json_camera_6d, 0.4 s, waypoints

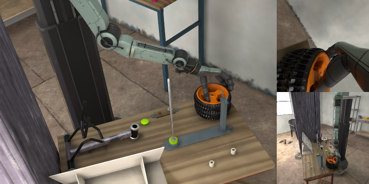R 385 6 1707, 40 91 9, 86 -41 31, 107, tips 19 -6 149, 27 122 150, 5 117 150, -16 114 145. Base. Camera 1959, -12 -75 -66
{"arm": {"position": [0.385, 0.006, 1.707], "rotation": [-0.323, 0.045, 0.945, 0.856, -0.412, 0.312], "gripper": 0.107, "thumb": [0.019, -0.006, 0.149], "index": [0.027, 0.122, 0.150], "middle": [0.005, 0.117, 0.150], "ring": [-0.016, 0.114, 0.145]}, "base": [0.000, 0.000, 0.000]}

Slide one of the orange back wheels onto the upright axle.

{"arm": {"position": [0.383, -0.005, 1.697], "rotation": [-0.318, 0.044, 0.947, 0.858, -0.411, 0.307], "gripper": 0.090, "thumb": [0.021, 0.021, 0.152], "index": [0.027, 0.107, 0.153], "middle": [0.005, 0.106, 0.150], "ring": [-0.016, 0.114, 0.145]}, "base": [0.000, 0.000, 0.000]}
